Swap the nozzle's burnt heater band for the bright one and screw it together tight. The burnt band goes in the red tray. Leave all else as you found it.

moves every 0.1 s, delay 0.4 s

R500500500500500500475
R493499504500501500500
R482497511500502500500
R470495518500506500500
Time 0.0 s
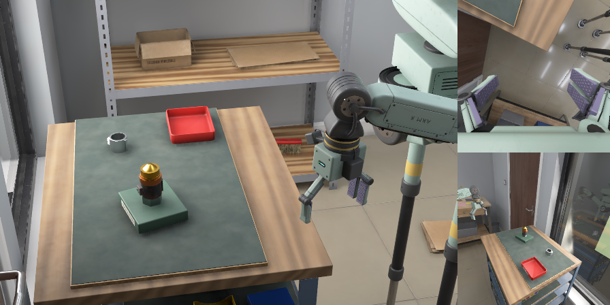C532 R547702517495600501582503558120e634671533

R462494523499511499500
R458493526499516499500
R459493526500518499500
R460493525500519500500e456500493
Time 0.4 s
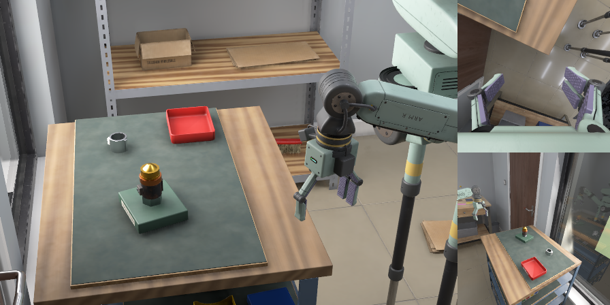C532 R543702520496600501583503556101e631670532

R460494524499519500500e455502495
R460495524499518500500
R460495524500518500500
R461495524500518500500
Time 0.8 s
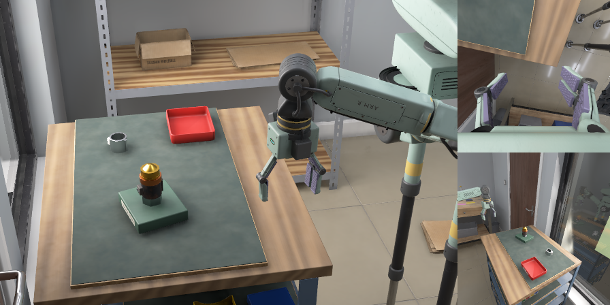C532 R525699531498600501594502535095e615666529

R460495525499519500500
R460495525499518500500
R461495524500518500500
R461496523500518500500
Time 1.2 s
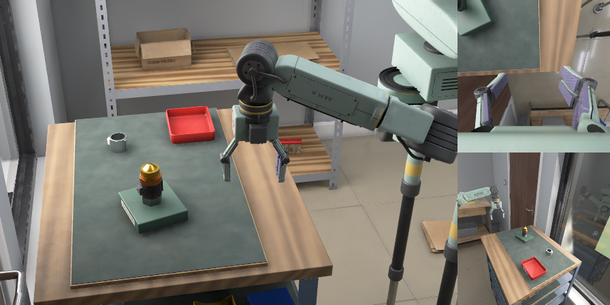C532 R508696541499600501600501509095e595666528

R461497524499518500500
R460497525499518501500
R460497525500519501500
R460498524500518501500
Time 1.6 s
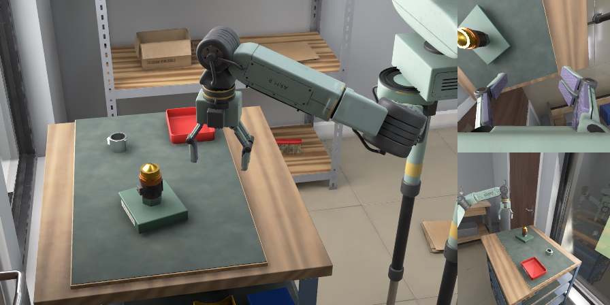C532 R491694551500600501598500481095e576665532

R458500525500518501500
R460503524499516501500
R462505523499512500500
R471508517500507500500
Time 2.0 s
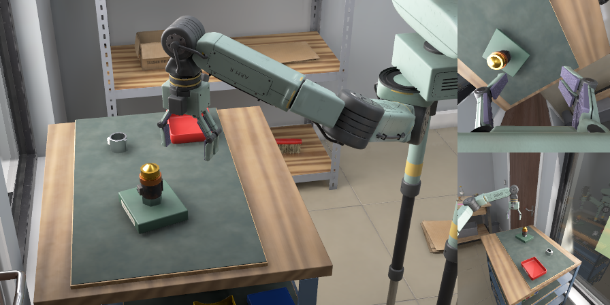C532 R474693562500600501589500455095e558665541

R483510510500503501500
R493510503
R498507501
R499504500
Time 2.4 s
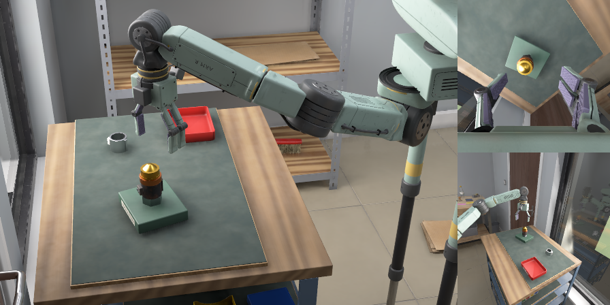C532 R458694572501600500578499438095e541667554

hold
hold
R500501500500500500460
R499507499500503500460
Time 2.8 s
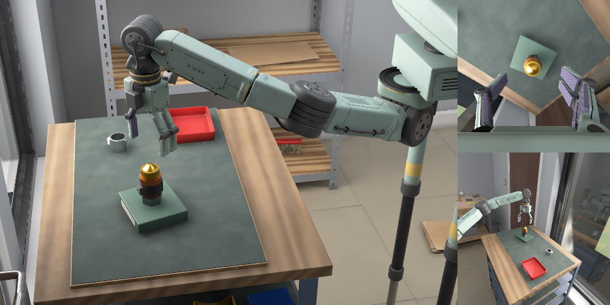C532 R455698573500600500577500437095e537669556

R498513498500506500460
R497519498500510500500
R497522498500512500500
R498522499500511500500
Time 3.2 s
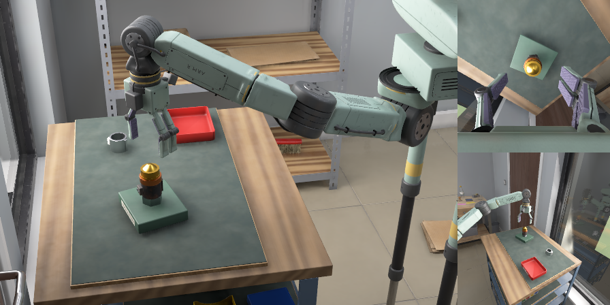C532 R455698573500600500577500436092e537669556

R499519499500507500500
R500515500
R500513500500501500500
R500509500
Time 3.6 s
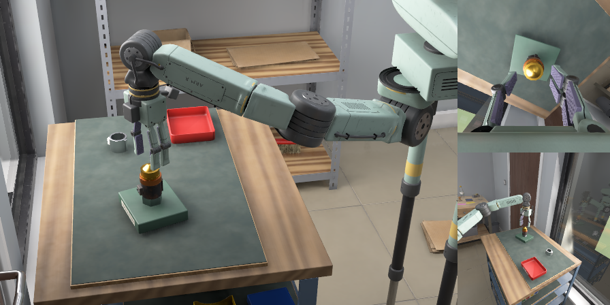C532 R454707573500600500567500426059e537673554

R500505500
R500502500
hold
hold
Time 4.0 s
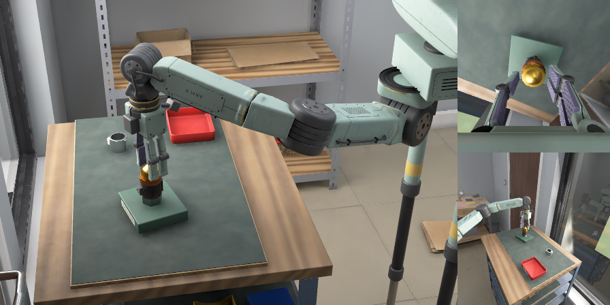C532 R453713572500600500563500423055e538676552

R501500500500499500480
R501499500500498500500
R500499500500492500500
R500499500500483500500
R500499500500467500500
R500499499500453500500
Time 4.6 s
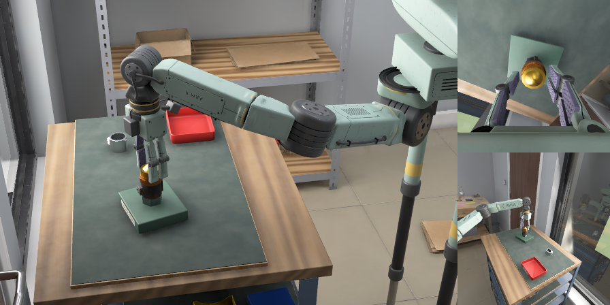C532 R453714572500600500564500423054e538677551

R500499499500447500500
R500500499500446500500
R501500499500445500490
R501500499500445500500
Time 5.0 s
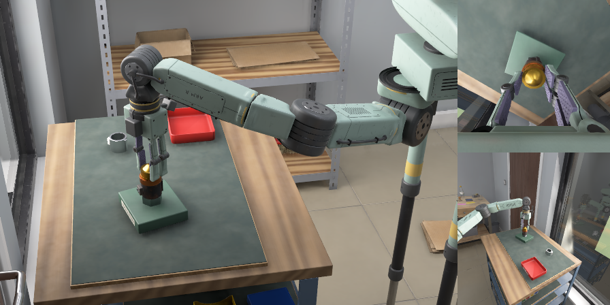C532 R453713573500600500582500443042e538676551

R501500499500446500500
R501500499500446500500
R501500500500446500500
R501500500500444499500
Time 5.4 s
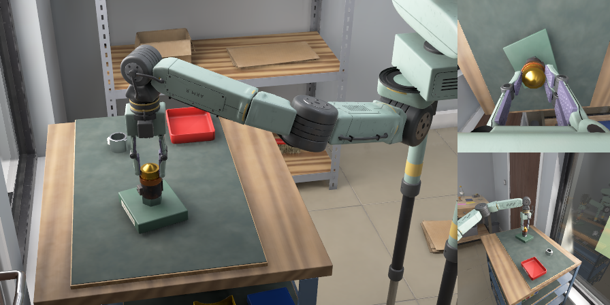C532 R453713573500600500598500518042e539674552

R501500500500445499500
R501500500500446499500
R501500500500445499500
R501500500500445499500e503488504
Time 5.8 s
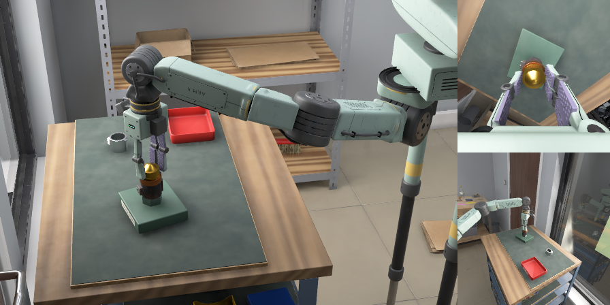C532 R453713573499600500555500583041e540671552

R501500500500444499500
R501500500500445500500e501498500
R501500500500445500500
R501500500500446499500
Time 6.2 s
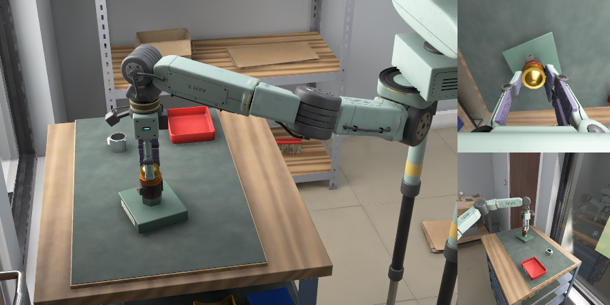C532 R453713572499600500480500598041e540668553

R501500501500445499500e500504499
R501500501500445499500
R501500500500445500500
R501501500500445500500
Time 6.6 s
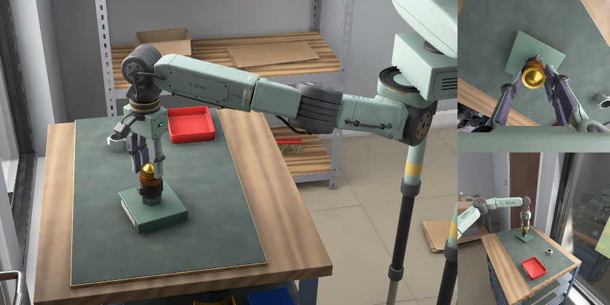C532 R453713572500600500415500553041e541666554

R501501500500446499500
R500501501500449499500
R500501501500467499500
R500501500500488500500
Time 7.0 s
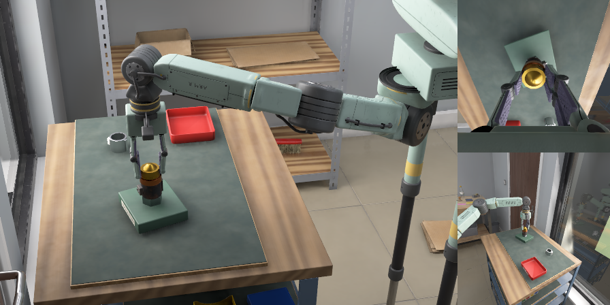C532 R453713572500600500403500475041e541665554

hold
hold
R500500500500507500510
R500500500500516500500
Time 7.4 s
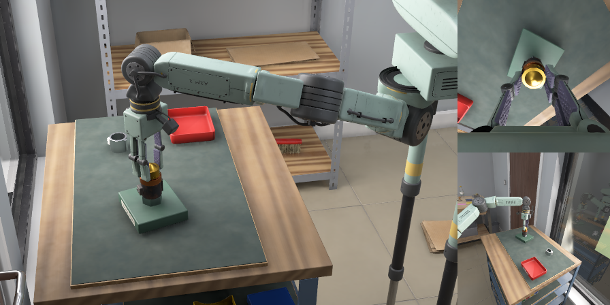C532 R453713572500600500440500420041e542662556

R499500500500532500500
R499500500500545500500
R500500500500552500500
R500500500500553500500
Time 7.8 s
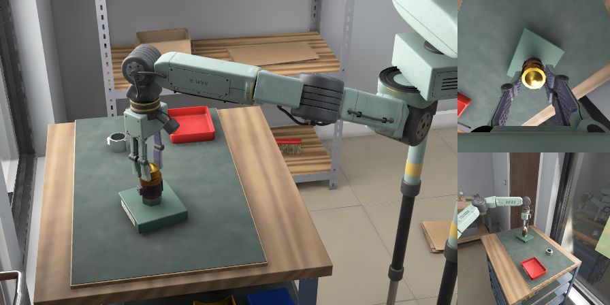C532 R454713572500600500439500421043e542662556

R500500500500554500500
R500500500500553500500
R500500500500553500500
R500500500500553500500
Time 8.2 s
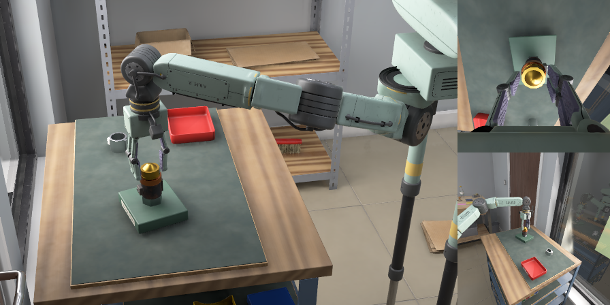C532 R453713572500600500405500468052e541665554

R500500500500554500500
R500500500500553500500
R500500500500554500500
R500500500500554500500
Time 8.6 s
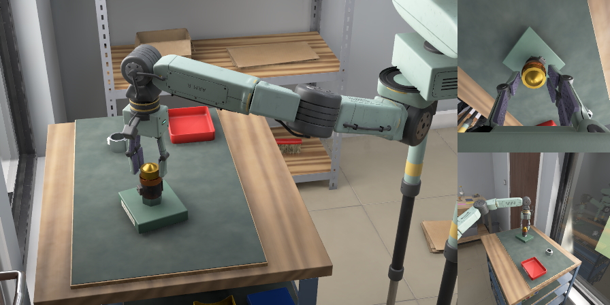C532 R453713572500600500411500545052e540668553

R500500500500553500500
R500500500500554500500
R500500500500554500500
R500501500500553500500
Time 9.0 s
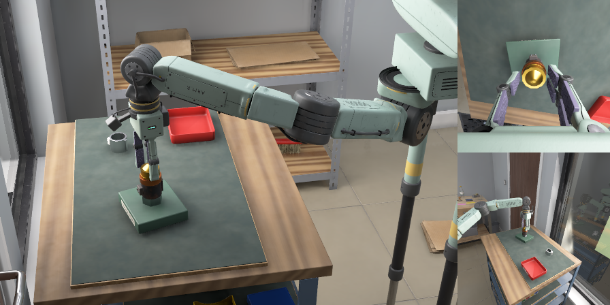C532 R453713572500600500470500595052e539671552

R500500500500554500500
R500500500500553500500
R500500500500553500500
R500500500500555500500
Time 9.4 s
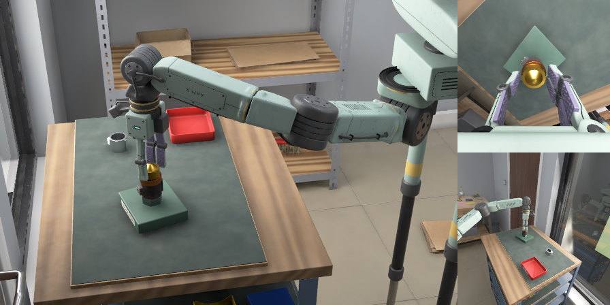C532 R453713572500600500545500589052e539674552

R500500500500555500500
R500500500500554500500
R500500500500554500500
R500500500500554500500
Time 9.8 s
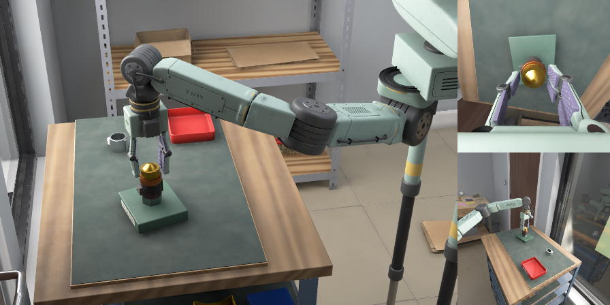C532 R453713572500600500595500531052e538676551

R500500500500553500500e499497501
R500500500500553500500
R500500500500554500500
R500501500500550500500
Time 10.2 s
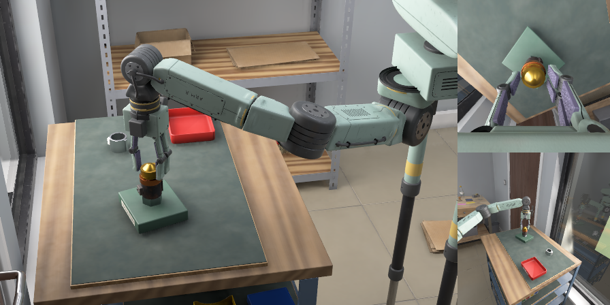C532 R453713572500600500588500453052e537678551

R500500500500533500500
hold
R500500500
hold
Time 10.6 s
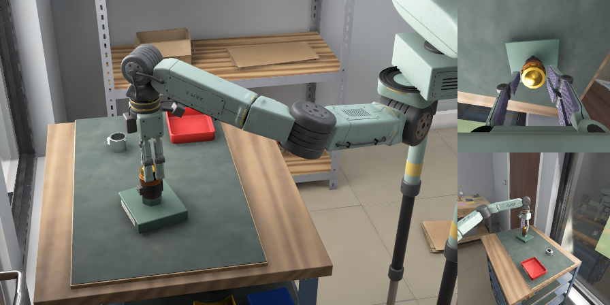C532 R453713572500600500530500405052e537678551

hold
hold
R500499500500500500483
R500499500500498500500
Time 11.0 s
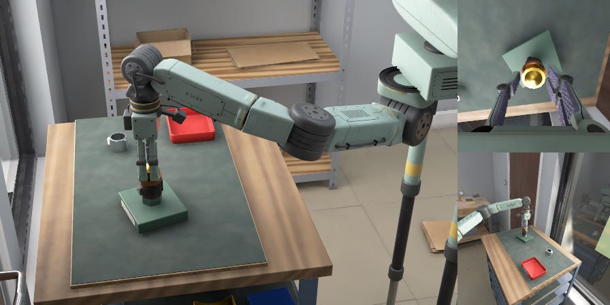C532 R453713572500600500501500400052e537679551

R500499500500491500500
R500500500500482500500
R500500499500466500500
R500500499500452500500
R500500499500445500500
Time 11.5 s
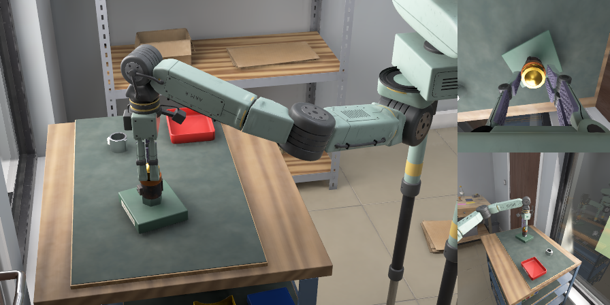C532 R453713572500600500503500400044e537678551

R500500499500443500490
R500500499500444500500
R500500499500443500500
R500500499500443500500e503492501
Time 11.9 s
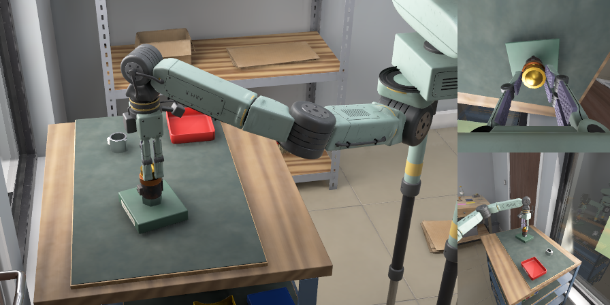C532 R453713573500600500547500412042e537677551

R500500499500443500500
R500500499500442500500
R500500499500443500500
R501500500500442500500
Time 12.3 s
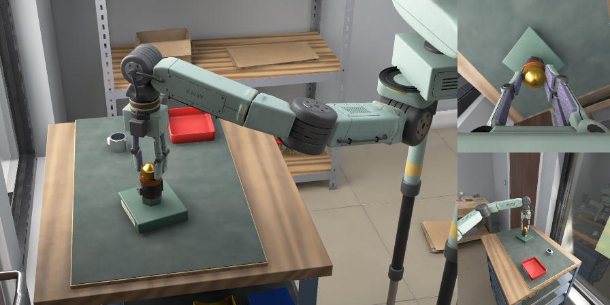C532 R453713573500600500597500475042e538675551

R500500500500442500500
R500500500500443499500
R500500500500444499500
R500500500500442500500
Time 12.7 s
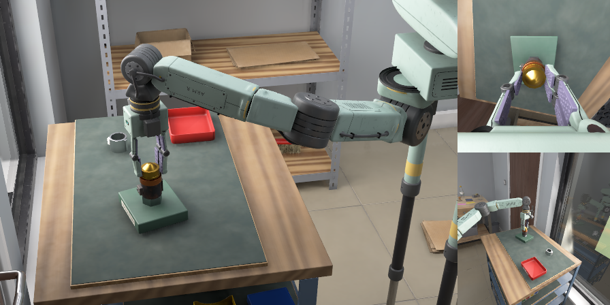C532 R453713572500600500584500554042e539672552

R500500500500443500500
R500501500500443500500
R500501500500444500500
R500501500500443500500e501498500
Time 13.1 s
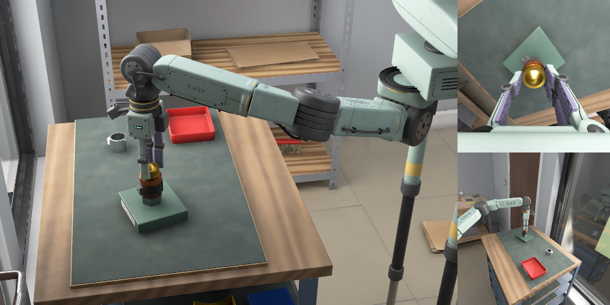C532 R453713572500600500516500599042e540669553

R500501500500444500500
R500501500500444500500e501498500
R500501500500444500500e499502499
R500501500500442500500
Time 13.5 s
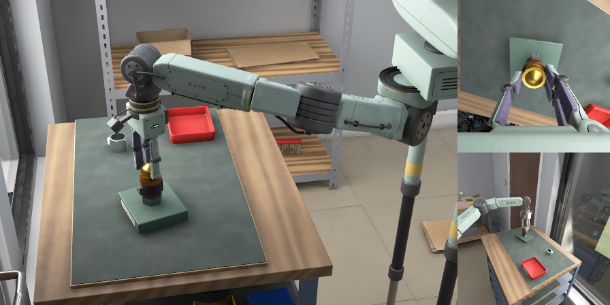C532 R453713572500600500437500578042e541666554

R500501500500443500500
R500501500499443500500
R500501500500446500500
R500501500500466500500
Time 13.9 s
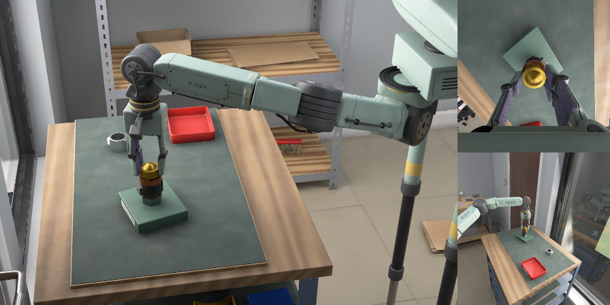C532 R453713572500600500400500507042e541666554

hold
hold
hold
R500501499500507500510
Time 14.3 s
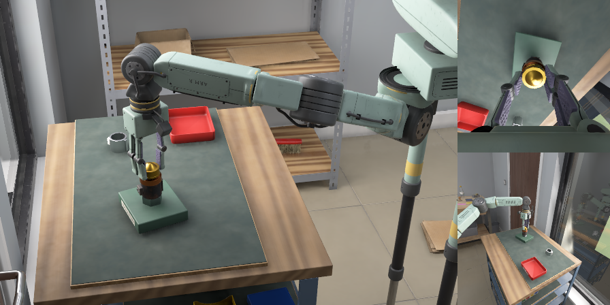C532 R453713573500600500427500432042e542663555

R500500499500516500500
R499500500500531500500
R499499500499544500500
R500500501500552500500
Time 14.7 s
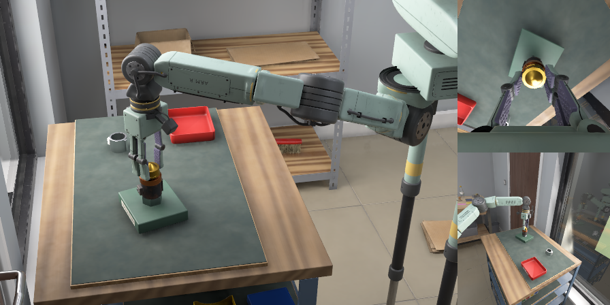C532 R453713573500600500435500424042e542662556

R500500500500554500500
R500500500500554500500
R500500500500553500500
R500500500500553500500
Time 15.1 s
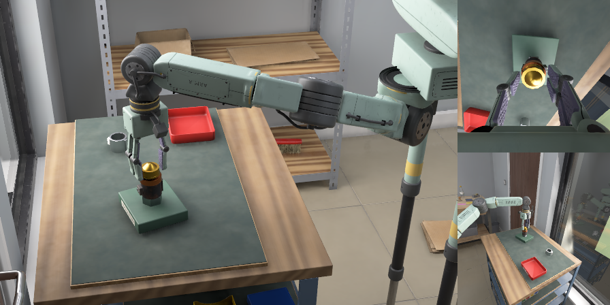C532 R453713572500600500410500457052e541664555

R500500500500553500500
R500500500500553500500
R500500500500553500500
R500500500500552500500
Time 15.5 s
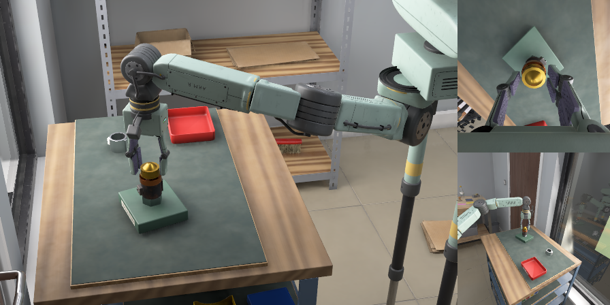C532 R453713572500600500406500533052e540668553

R500500500500553500500
R500500500500553500500
R500500500500552500500
R500501500500553500500
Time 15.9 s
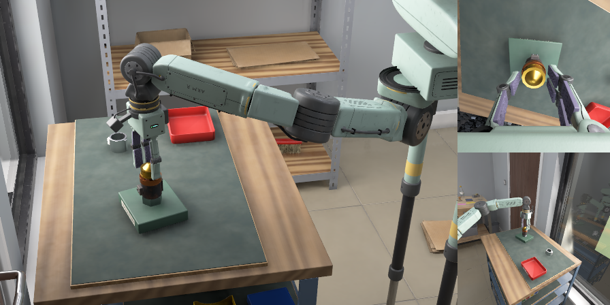C532 R453713572500600500456500590052e539670553

R500501500500553500500
R500500500500553500500
R500500500500553500500
R500500500500553500500
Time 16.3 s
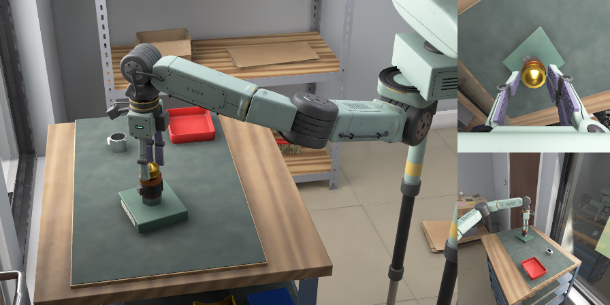C532 R453713572500600500532500595052e539673552

R500500500500553500500
R500500500500553500500
R500500500500553500500
R500500500501554500500
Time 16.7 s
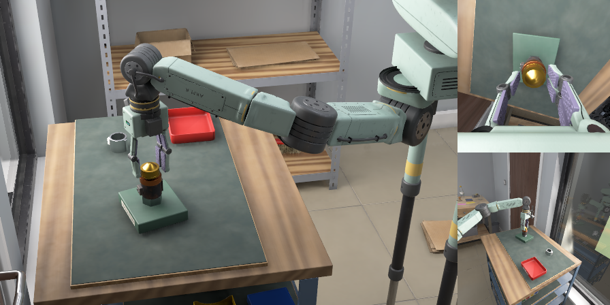C532 R453713572500600500589500546052e538675552

R500500500500553500500
R500500500500553500500e500497501
R500500501500552500500
R500500500500552500500
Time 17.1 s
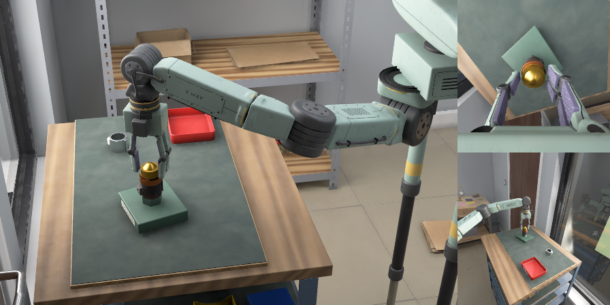C532 R453713572500600500595500470052e537677551

R500500500500550500500
R500500499500531500500
hold
R500500500
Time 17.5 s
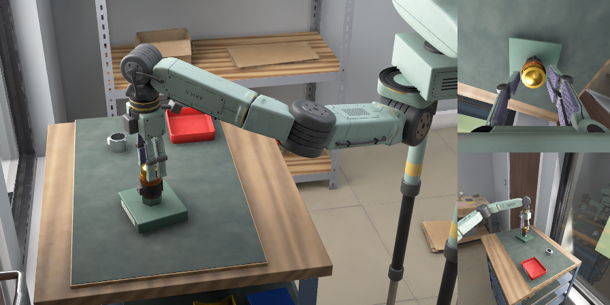C532 R453713572500600500547500412052e537677551

hold
R500500500500500500483
hold
R500499500500498500500
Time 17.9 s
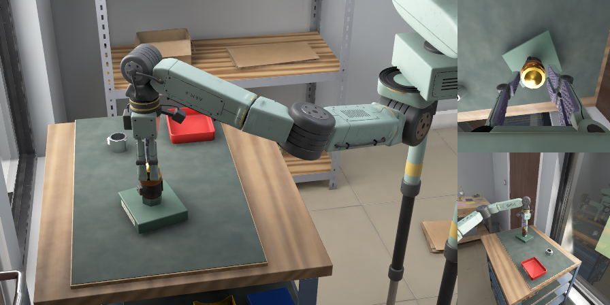C532 R453713572500600500501500400052e537678551

R500499500500491500500
R500499499499482500500
R500499499499466500500
R500499499500451500500
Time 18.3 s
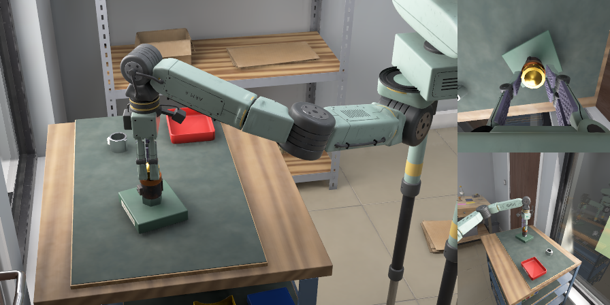C532 R453713573500600500501500400042e537678551

R500499499500444500490
R500499499500443500500
R500499499500443500500
R500499499500443500500
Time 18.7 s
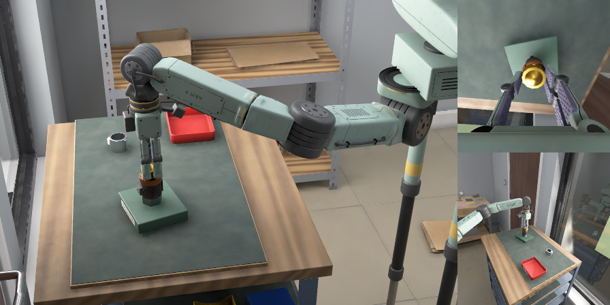C532 R453713573500600500538500407042e537678551

R500499499500443500500
R500499499500443500500
R500499499500443500500
R500499499500442500500e503489502
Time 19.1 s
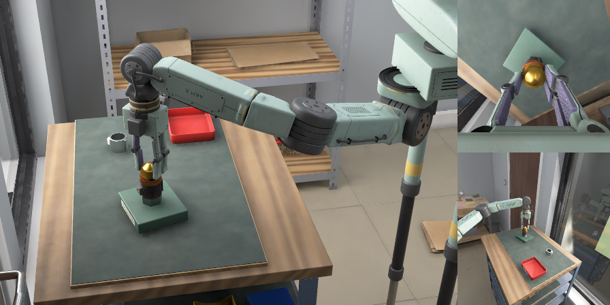C532 R453713573500600500594500465042e538676552

R500499500500442499500
R500499500500442499500
R500499500500444499500
R500499500500444500500
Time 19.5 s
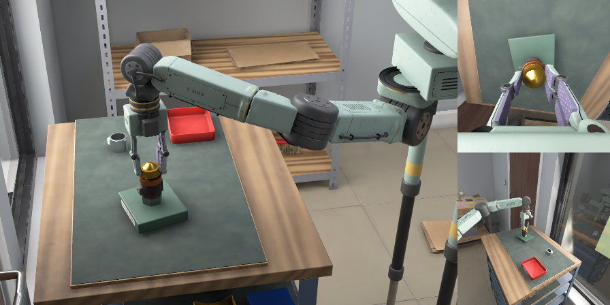C532 R453713572500600501589500545042e539673552

R500500500500444500500
R500500500500443500500
R500500500500444500500
R500500500500444500500
